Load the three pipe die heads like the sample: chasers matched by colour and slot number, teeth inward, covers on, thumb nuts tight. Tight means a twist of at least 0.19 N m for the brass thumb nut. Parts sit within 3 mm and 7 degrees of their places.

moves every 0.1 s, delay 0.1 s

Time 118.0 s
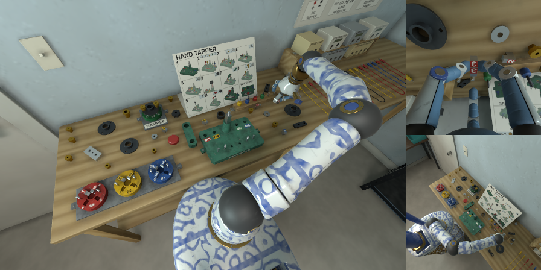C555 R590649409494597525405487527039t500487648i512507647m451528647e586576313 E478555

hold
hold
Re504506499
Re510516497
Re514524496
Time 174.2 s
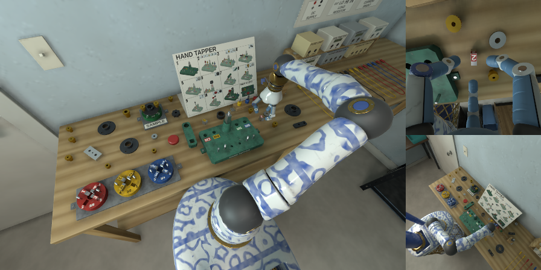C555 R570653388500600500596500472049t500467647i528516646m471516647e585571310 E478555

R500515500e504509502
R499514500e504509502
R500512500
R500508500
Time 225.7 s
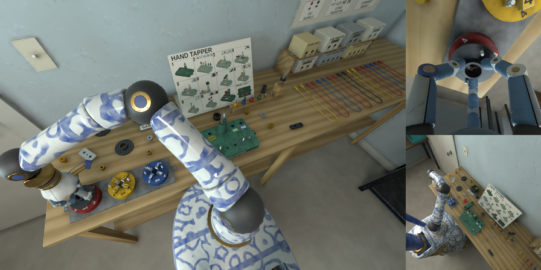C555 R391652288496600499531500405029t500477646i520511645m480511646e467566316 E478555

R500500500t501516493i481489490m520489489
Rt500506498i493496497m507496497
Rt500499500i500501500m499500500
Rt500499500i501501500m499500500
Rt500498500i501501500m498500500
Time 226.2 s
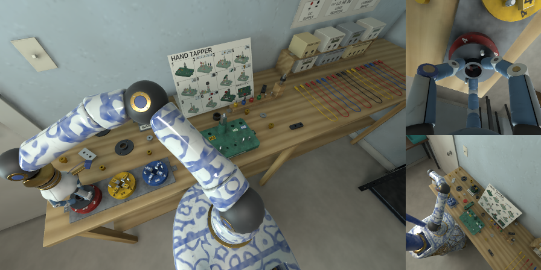C555 R391652288496600499531500405032t500476646i521511646m479512647e467567316 E478555

Rt500498500i501501500m498501500
Rt500495500i504503501m494503500
Rt500495500i506505501m494504500
Ri507506501m496503500
Ri507506501
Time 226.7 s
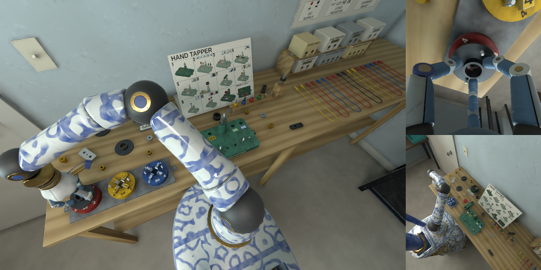C555 R391652288496600499531500405040t500471647i523512645m474514647e467567316 E478555

Ri507505502
hold
Ri505504502
hold
Ri505503502
R500499500t500496500i508505502m498502500
R501488501500501500500t500493500i512507501m495503500
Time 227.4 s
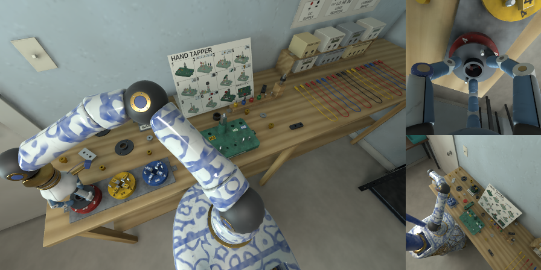C555 R391651288497600499531500405047t500469647i528516646m473516647e466567316 E478555

R502478504500504500500i512507501
R504479513500514500500i502501500
R507488525500525500500i496497499
R510495537500537499500i494496499
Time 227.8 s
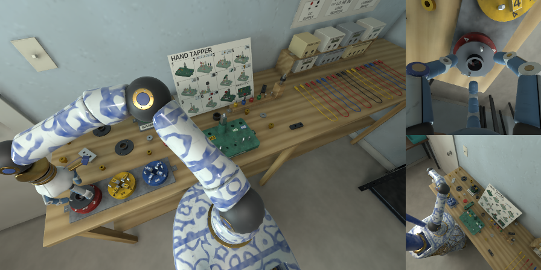C555 R392645290497600500522501402063t500463647i539523648m468518647e469563316 E478555

R513498544499546499500
R513500547499550500500
R513500549500551500500e513495507
R514499549500550499500
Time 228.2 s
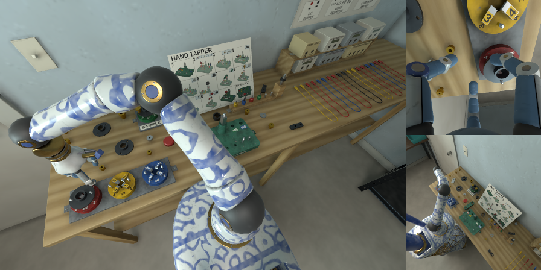C555 R396644305497600501468500405059t500462647i533519647m468519647e476558317 E478555

R514499549499550499500
R514500548499550500500
R514501548499550500500
R513502545499546500500
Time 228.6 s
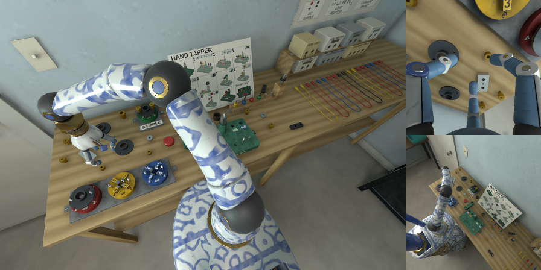C555 R402644329500600501408500461059t500462647i533519647m468519647e480557320 E478555

R511506538500540500500
R507515526500528500500
R504522515500515500500
R502516506500506500500
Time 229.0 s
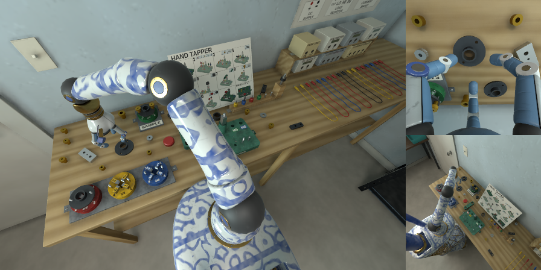C555 R406647345500600500402500518059t500462647i533519647m468519647e480559322 E478555

R501506501
hold
hold
Re503501503
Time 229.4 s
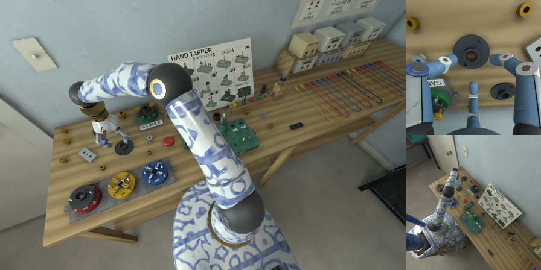C555 R407651346500600500403500523059t500462647i533519647m468519647e480561323 E478555

Re506506510
Re509512517
Re511516521
Re511519522
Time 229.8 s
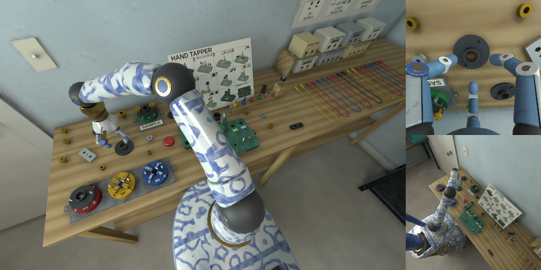C555 R407651346500600500403500523059t500462647i533519647m468519647e482563327 E478555

Re510521521
R500500501500501500500e509523520
Re507521516
hold
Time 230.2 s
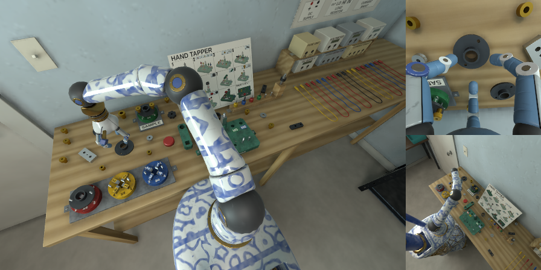C555 R407651346500600500403500523059t500462647i533519647m468519647e486572336 E478555

hold
R500501500
R502508499500498500500
R503515499500496500500
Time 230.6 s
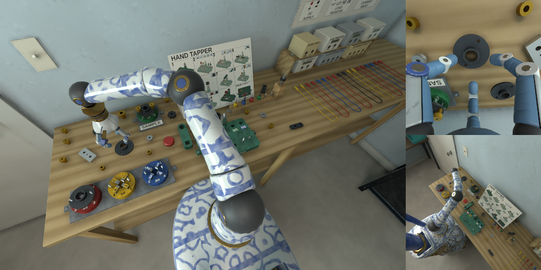C555 R406651346500600500403500523059t500462647i533519647m468519647e487575338 E478555

R503518499500496500500
R503518499500497500500
R502516499
R501513500
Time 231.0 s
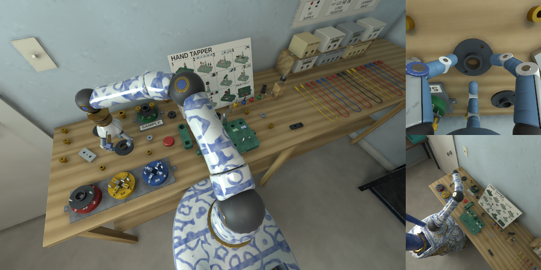C555 R408657346500600500402500519059t500462647i533519647m468519647e487577340 E478555

R500510500e500508504
R499507500e501506503
hold
hold
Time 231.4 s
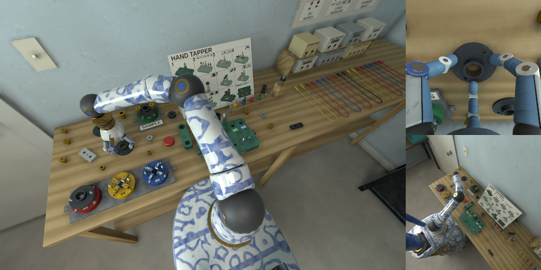C555 R408663346500600500402500518059t500462647i533519647m468519647e487580341 E478555

hold
Rt500505500i496498500m505497500
hold
Rt500505500i496498500m505497500
Rt500505500i496498500m505497500
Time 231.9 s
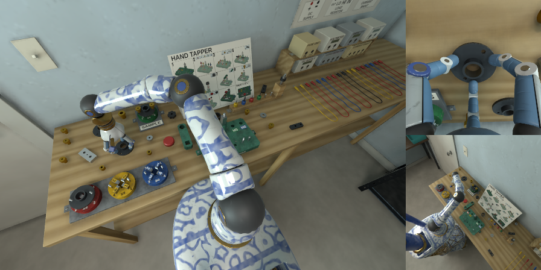C555 R408663346500600500402500518053t500466647i531517646m471517647e487580341 E478555

Rt500505500i496498500m505497500
Rt500505500i496498500m505497500
Rt500505500i496498500m505497500
Rt500505500i496498500m505497500
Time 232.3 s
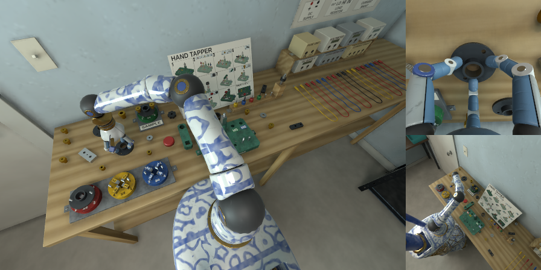C555 R408663346500600500402500518041t500472646i526515646m476514647e487580341 E478555

Rt500505500i496498500m505497500
Rt500499500i496498500m501500500
Rt500499499i496498500
R500501499i496498500
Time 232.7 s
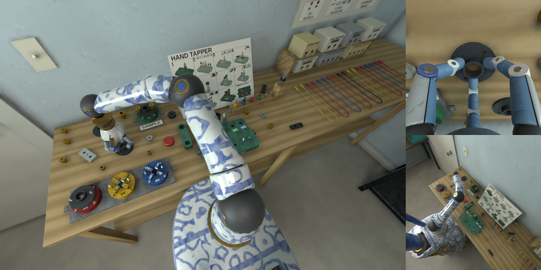C555 R408663346500600500402500518034t500475647i523513646m479512647e487580341 E478555

Rt500509497i491495496m511493495
Rt500518494i482489490m522488489
Rt500523490i475485484m529484482
Rt500520491i478487487m526485485
Rt500515494i483489491m520488490
